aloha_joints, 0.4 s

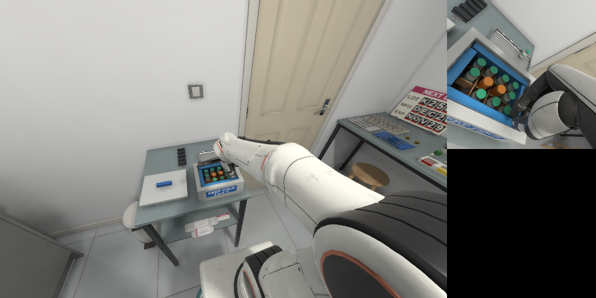R joints -4 -15 136 -42 39 22, 481 -32 127, -12 -19 -97, 98 -17 -9, 0, tips 21 58 176, 34 73 178, 9 73 178, -14 57 88, -30 57 79. Torso joints 494. Base. Camera 22 135 710, 73 -20 -65, -26 -97 0
[-0.062, -0.259, 2.373, -0.726, 0.672, 0.380, 0.00, 0.021, 0.058, 0.176, 0.034, 0.073, 0.178, 0.009, 0.073, 0.178, -0.014, 0.057, 0.088, -0.030, 0.057, 0.079, 0.494, 0.000, 0.000, 0.000]

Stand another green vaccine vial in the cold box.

[-0.044, -0.237, 2.387, -0.671, 0.613, 0.302, 0.00, 0.021, 0.060, 0.175, 0.033, 0.071, 0.178, 0.009, 0.071, 0.177, -0.015, 0.058, 0.086, -0.030, 0.057, 0.077, 0.494, 0.000, 0.000, 0.000]
